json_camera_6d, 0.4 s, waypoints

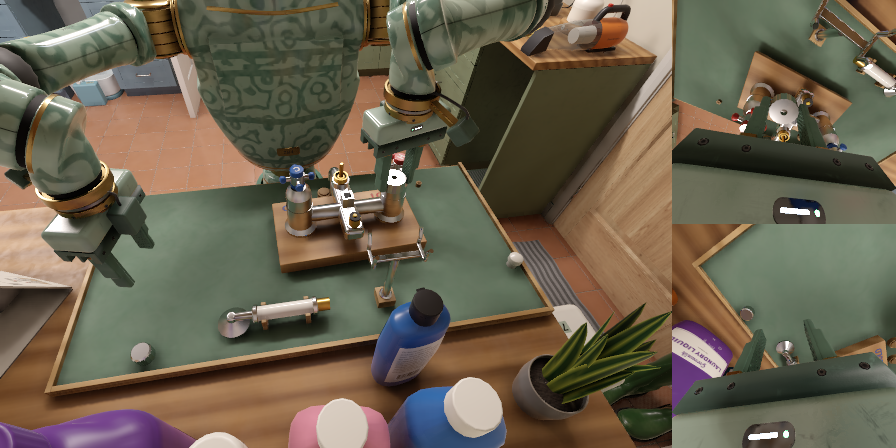R -282 50 476, -2 65 76, 7 -76 65, 54. L 92 -71 534, -2 65 76, -90 32 -30, 37. Base. Camera 1440, 3 -65 -76
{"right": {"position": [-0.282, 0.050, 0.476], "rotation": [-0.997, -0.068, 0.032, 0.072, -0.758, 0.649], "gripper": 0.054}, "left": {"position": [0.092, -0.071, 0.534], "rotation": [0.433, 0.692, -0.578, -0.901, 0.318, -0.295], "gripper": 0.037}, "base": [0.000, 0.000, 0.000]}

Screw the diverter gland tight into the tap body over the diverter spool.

{"right": {"position": [-0.283, 0.050, 0.476], "rotation": [-0.997, -0.067, 0.029, 0.069, -0.754, 0.653], "gripper": 0.054}, "left": {"position": [0.052, -0.110, 0.566], "rotation": [0.923, 0.311, -0.228, -0.384, 0.700, -0.602], "gripper": 0.027}, "base": [0.000, 0.000, -0.001]}
